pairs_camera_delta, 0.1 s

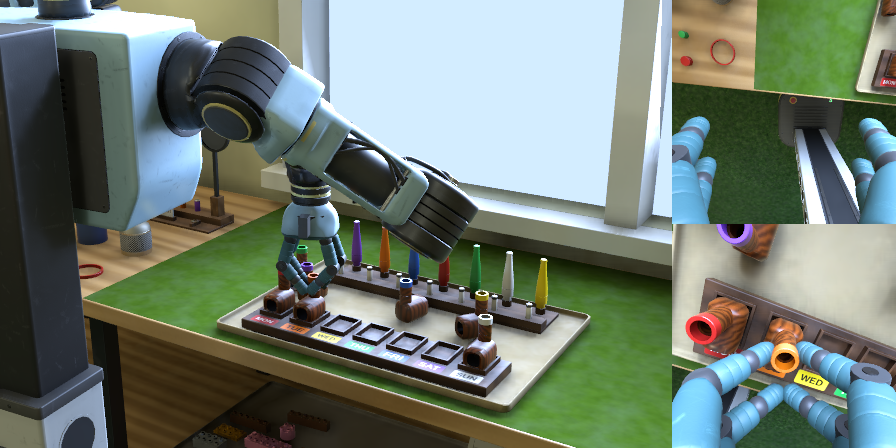R -39 92 1479, -1 95 30, 98 7 -19, 13, tips 19 -14 131, 19 15 131, -19 6 128, -19 -7 128. L -358 -154 1514, 0 94 33, 89 15 -43, 112, tips 19 66 131, 19 -66 131, -19 -66 131, -19 66 131. Base. Camera 1439, -1 -94 -33

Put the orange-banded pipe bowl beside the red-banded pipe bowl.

R: position x=+0 y=-2 z=+0 grip=+2 thumb thumb_x=+0 thumb_y=-2 thumb_z=+0 index index_x=+0 index_y=+2 index_z=+0 middle middle_x=+0 middle_y=+2 middle_z=+0 ring ring_x=+0 ring_y=-2 ring_z=+0 | L: position x=+0 y=+0 z=+0 rotation rx=+0.0 ry=+0.0 rz=+0.1 | base forward=+0 left=+0 turn_left=+0.0
